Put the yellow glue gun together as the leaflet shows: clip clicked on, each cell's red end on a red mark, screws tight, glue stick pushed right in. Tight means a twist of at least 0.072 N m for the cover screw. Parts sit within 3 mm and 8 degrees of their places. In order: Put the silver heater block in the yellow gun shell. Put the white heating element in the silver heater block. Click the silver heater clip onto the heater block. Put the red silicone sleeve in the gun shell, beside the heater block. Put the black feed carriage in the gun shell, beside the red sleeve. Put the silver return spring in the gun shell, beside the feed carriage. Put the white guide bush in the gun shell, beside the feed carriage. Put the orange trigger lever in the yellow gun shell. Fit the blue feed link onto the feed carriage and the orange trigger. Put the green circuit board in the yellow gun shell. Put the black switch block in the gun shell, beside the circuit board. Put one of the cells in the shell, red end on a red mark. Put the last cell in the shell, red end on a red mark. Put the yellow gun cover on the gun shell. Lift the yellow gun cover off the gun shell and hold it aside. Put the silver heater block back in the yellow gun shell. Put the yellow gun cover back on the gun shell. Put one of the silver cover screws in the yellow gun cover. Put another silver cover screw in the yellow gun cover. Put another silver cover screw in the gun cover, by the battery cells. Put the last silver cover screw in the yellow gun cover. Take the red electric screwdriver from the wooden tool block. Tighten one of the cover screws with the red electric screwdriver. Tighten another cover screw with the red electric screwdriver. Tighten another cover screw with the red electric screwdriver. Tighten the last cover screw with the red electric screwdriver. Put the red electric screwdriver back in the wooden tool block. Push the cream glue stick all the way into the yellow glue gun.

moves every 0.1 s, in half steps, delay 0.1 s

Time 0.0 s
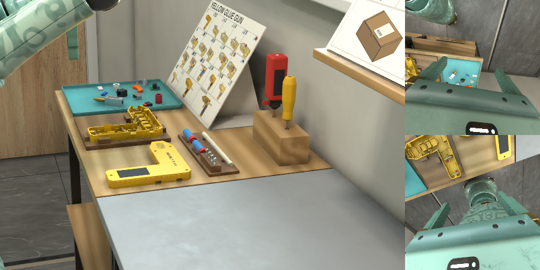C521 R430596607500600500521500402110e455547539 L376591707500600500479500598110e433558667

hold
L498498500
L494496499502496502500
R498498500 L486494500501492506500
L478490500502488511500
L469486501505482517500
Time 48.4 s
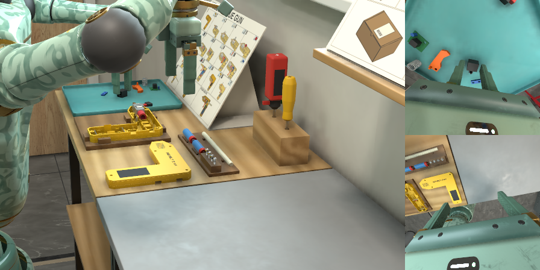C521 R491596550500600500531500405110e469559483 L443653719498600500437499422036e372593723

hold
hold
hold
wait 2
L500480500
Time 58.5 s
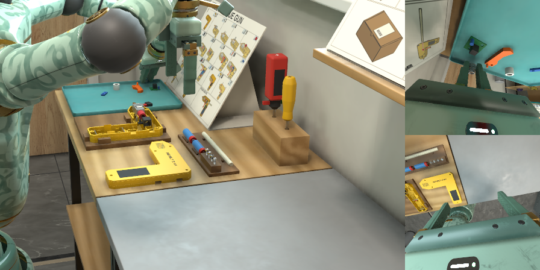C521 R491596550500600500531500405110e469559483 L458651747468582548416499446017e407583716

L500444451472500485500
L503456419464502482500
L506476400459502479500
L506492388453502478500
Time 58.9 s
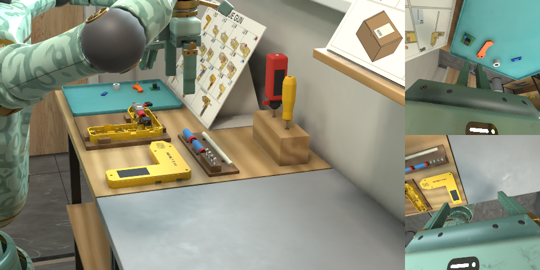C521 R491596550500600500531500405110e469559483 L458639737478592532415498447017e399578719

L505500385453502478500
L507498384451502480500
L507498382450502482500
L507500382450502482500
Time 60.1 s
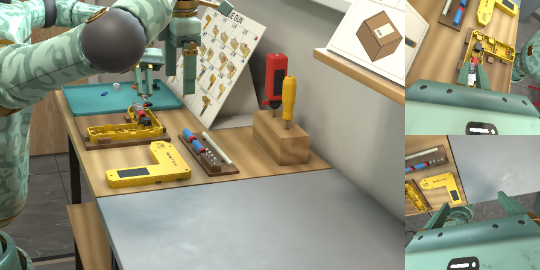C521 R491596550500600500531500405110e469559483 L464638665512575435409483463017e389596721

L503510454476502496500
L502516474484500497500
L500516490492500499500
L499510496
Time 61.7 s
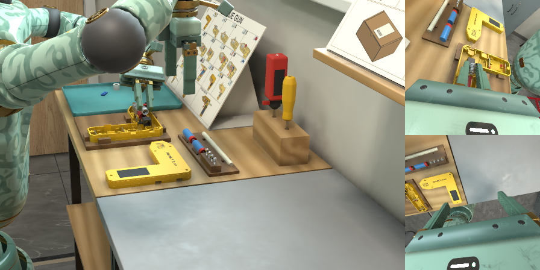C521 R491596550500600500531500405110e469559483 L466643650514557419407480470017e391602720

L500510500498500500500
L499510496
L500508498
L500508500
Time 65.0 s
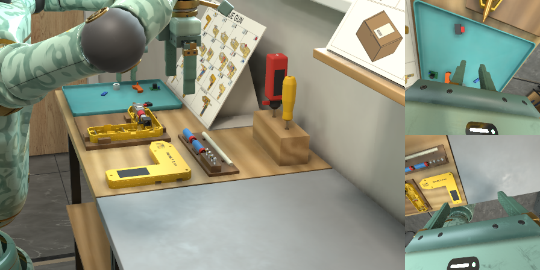C521 R491596550500600500531500405110e469558483 L447640704495600500407496464031e381585723

L466504606554506515500
L468508594550506514500
L474518573542506513500
L481528554535504512500
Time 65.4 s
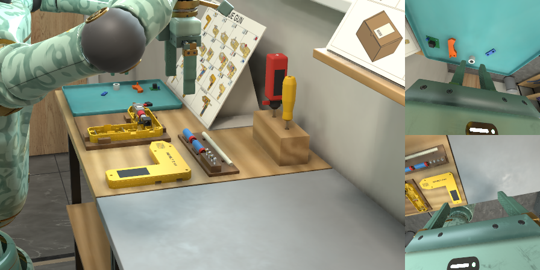C521 R491596550500600500531500405110e469559483 L439642728485590542405499468031e378584723

L489528531525504508500
L496526512515504505500
L499516504508502501500
L498508502
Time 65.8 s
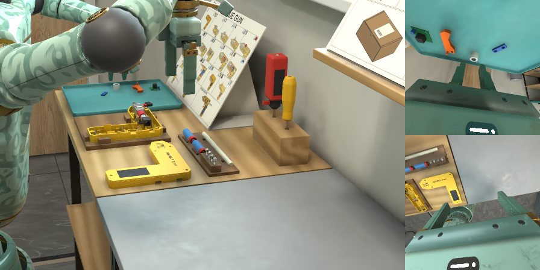C521 R491596550500600500531500405110e469558483 L437647734481581555405499470031e380585723

L498506500
hold
hold
hold
L498500500
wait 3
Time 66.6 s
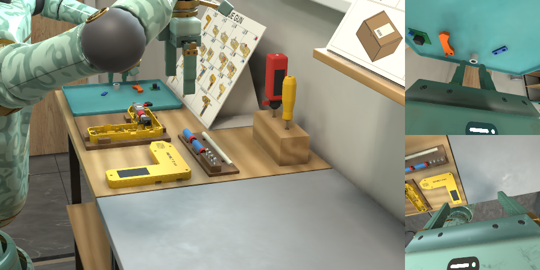C521 R491596550500600500531500405110e469558483 L437649734481581556405499470031e380586723

L498510498502500500500
L496522497
L498524498
L500520498
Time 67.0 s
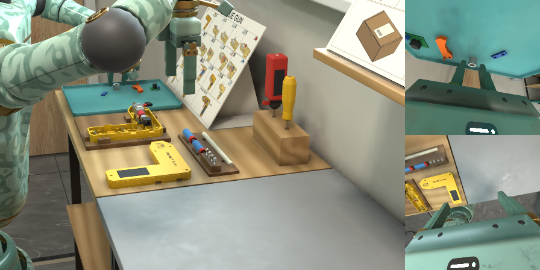C521 R491596550500600500531500405110e469558483 L437652734481580557405499470031e381587723

L498512500
L500506500
L500502500
hold
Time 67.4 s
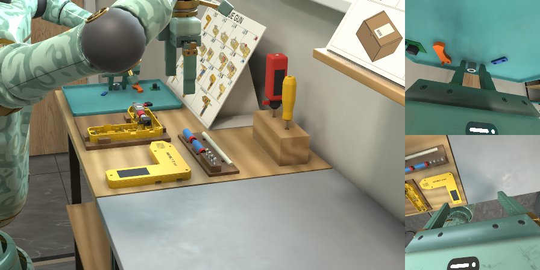C521 R491596550500600500531500405110e469558483 L437655734481580557405499470031e382588723

L498500500500498502485
hold
L500498500500500500500
hold
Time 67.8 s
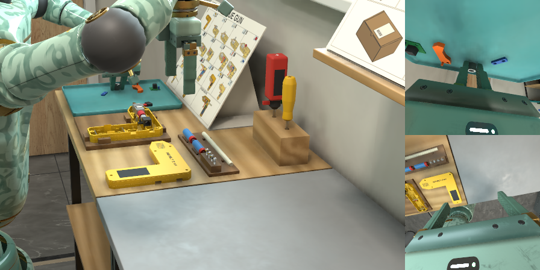C521 R491596550500600500531500405110e469558483 L437655734480580556405498469019e382588723

hold
L498500500
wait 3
L500482498
L500462498498500500500
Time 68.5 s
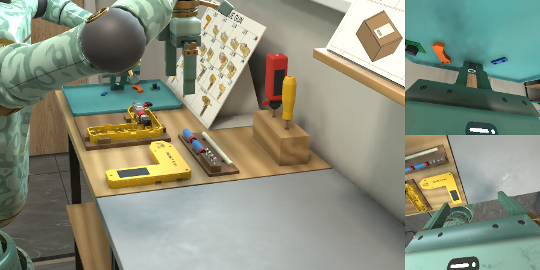C521 R491596550500600500531500405110e469558483 L437655734480580557405498469019e382588723

L501446494492500497500
L503438484485500495500
L513444456473500492500
L524460425463500490500
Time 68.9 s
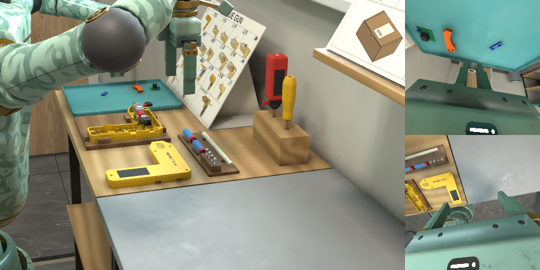C521 R491596550500600500531500405110e469558483 L438643731483586549405499470019e379585723

L530476406460500487500
L533490396456500487500
L534500392456500487500
L534502392456500487500
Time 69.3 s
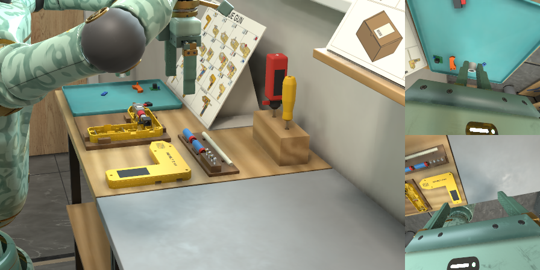C521 R491596550500600500531500405110e469558483 L445638710492598520405499470019e381584723

L534500392454500486500e516506499
L534500394454500484500
L534500392454498484500
L534500390454500486500
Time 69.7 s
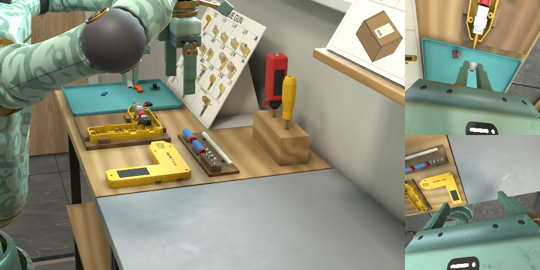C521 R491596550500600500531500405110e469559483 L453639687503599488405500470019e385585722

L534500392454500486500
L534500392454500484500
L534500392454498484500
L534500392454498486500
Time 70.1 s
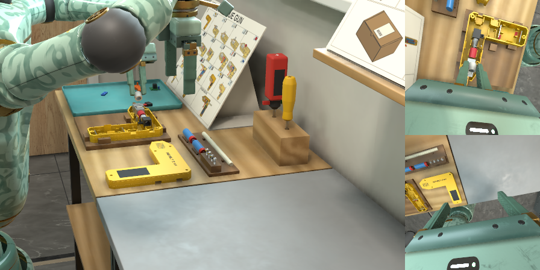C521 R491596550500600500531500405110e469559483 L461639663513589456404500471019e390591722

L531502400458500487500
L529502409461500488500e524536490
L522506425467498489500e520534489
L518514440473498492500e516536490
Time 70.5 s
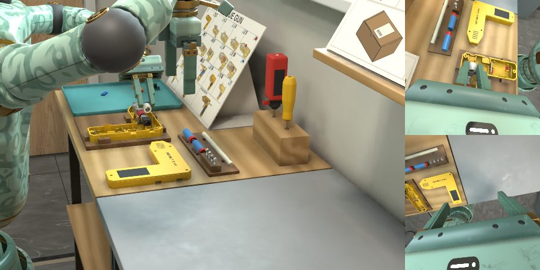C521 R491596550500600500531500405110e469559483 L468639642521571432404500471019e396599719

L510520461479500494500
L505522481487500496500
L501516492
L501512496
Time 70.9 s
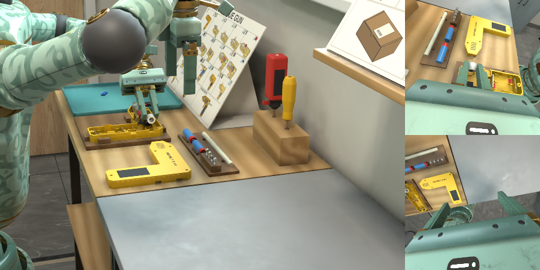C521 R491596550500600500531500405110e469559483 L470643635524560424404500470019e398606718

L500508498
L498504500
L498502500
hold
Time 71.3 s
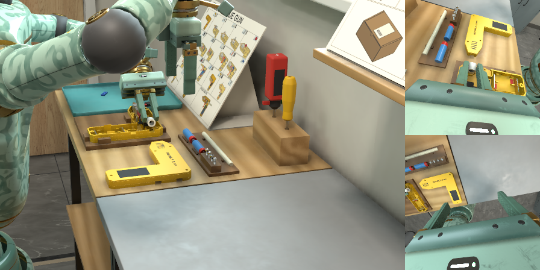C521 R491596550500600500531500405110e469559483 L470645635524560424405500470019e398607717

hold
L500500500498500500500
hold
hold
L498500500502500500500
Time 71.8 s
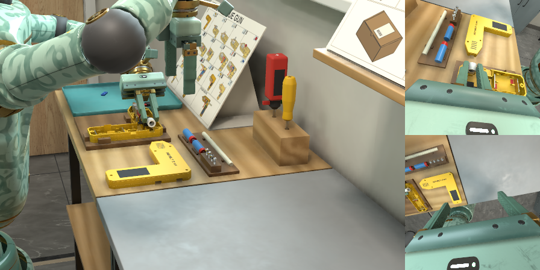C521 R491596550500600500531500405110e469559483 L470645635524560423405500470019e398607717

L498502500510500502500
L498502498517500505500
L500504498517500505500
L500508500513498504500
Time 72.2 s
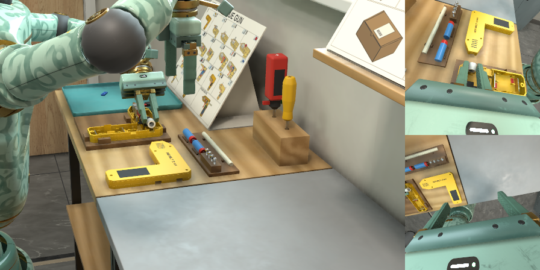C521 R491596550500600500531500405110e469559483 L470646635523565428405500470019e400605717

L498508500
L498508500502500500500
L498506500
L500504498
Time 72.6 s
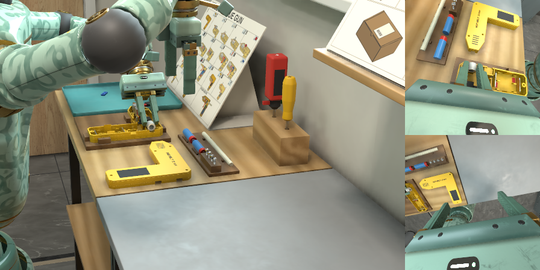C521 R491596550500600500531500405110e469559483 L470647635522570432405500470019e402605717

L500502498
L500500498
hold
hold
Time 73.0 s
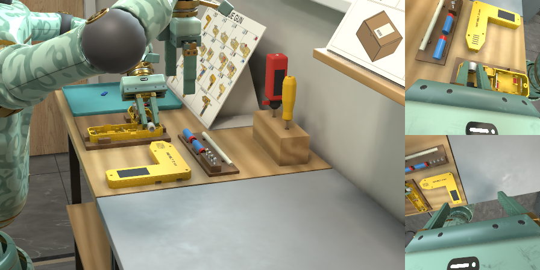C521 R491596550500600500531500405110e469559483 L471648634522570432405500470019e402605716

L498498500500500500510
L498498500500500500503
hold
hold
hold
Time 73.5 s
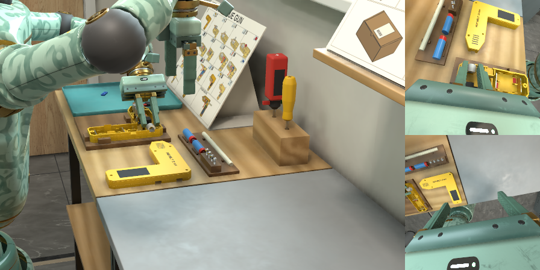C521 R491596550500600500531500405110e469559483 L470648634522570432405500470022e402605716

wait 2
L500482502
L497466508504500501505
L492466537512500504500
L488470571517500505500
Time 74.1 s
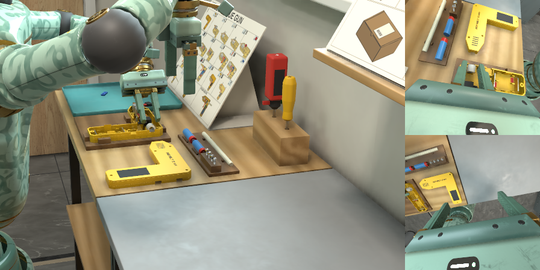C521 R491596550500600500531500405110e469559483 L471645635522570432405500470025e402603717

L485482595519500505500
L482494609521500507500
L484500613523500508500
L484500613525500508500
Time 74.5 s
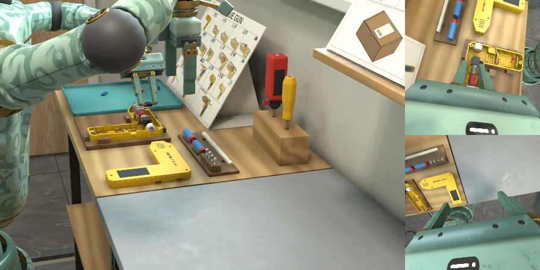C521 R491596550500600500531500405110e469559483 L467640655519580444405501469027e394596720

L482500613525500508500
L482500613525498508500
L482500613525498510500e481476503
L481500614525500510500
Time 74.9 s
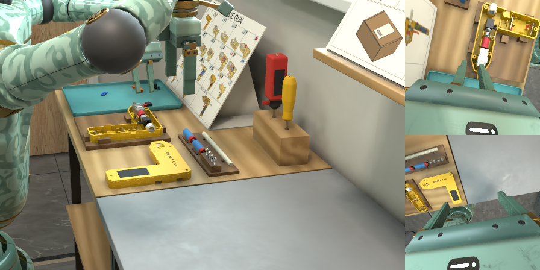C521 R491596550500600500531500405110e469559483 L463640679514590459405501468027e386592722

L482500613525500508500
L484500613525500508500
L483500615525500508500
L482502613525500508500
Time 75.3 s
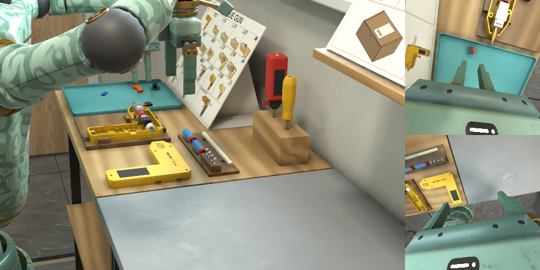C521 R491596550500600500531500405110e469559483 L459640704508597475405500468027e383588723

L483510605525498508500
L487520591523498508500
L489534565519500507500
L493544543515500505500
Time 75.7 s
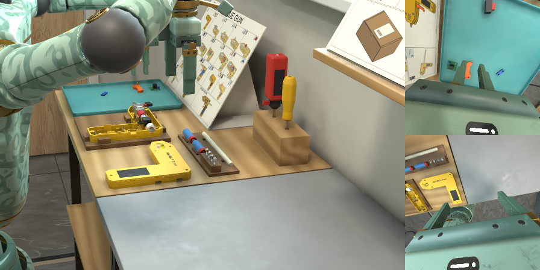C521 R491596550500600500531500405110e469559483 L455642727502600491406499467027e383587723

L496540524512500504500
L497528508508500501500
L498516502
L498508500
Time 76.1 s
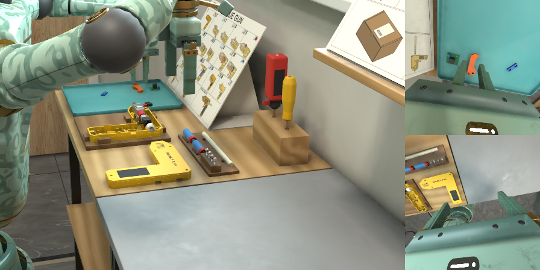C521 R491596550500600500531500405110e469559483 L454650733499600499406499467027e384589723

L500504500
hold
L500500500
hold
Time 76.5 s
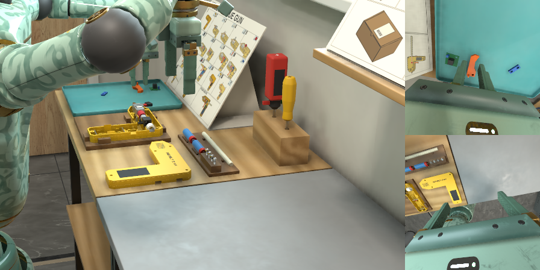C521 R491596550500600500531500405110e469559483 L454652733499600500406500467027e384589723

hold
L500506500
L500514500
L498514500500500502500
L498510498
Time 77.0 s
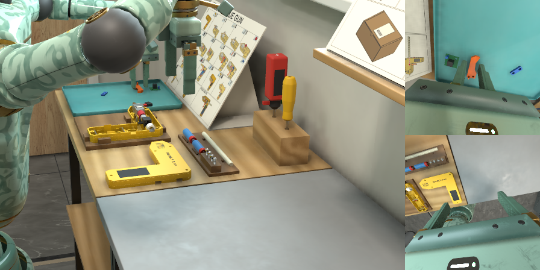C521 R491596550500600500531500405110e469559483 L454654733499600501405500467027e384590722

L500506498
L500504500
hold
L498500500
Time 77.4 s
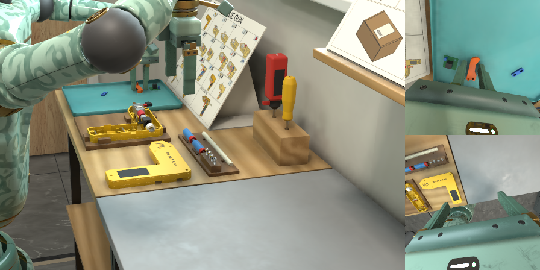C521 R491596550500600500531500405110e469559483 L454656733498600500405499467027e385591722

L498500500500500500484
hold
hold
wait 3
L500480498
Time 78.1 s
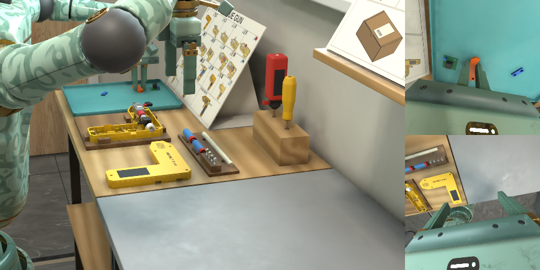C521 R491596550500600500531500405110e469559483 L454656733498600500405499467014e384591722

L500458498502502498500
L499444494502512498500
L497440481500522500500
L496448451500534502500
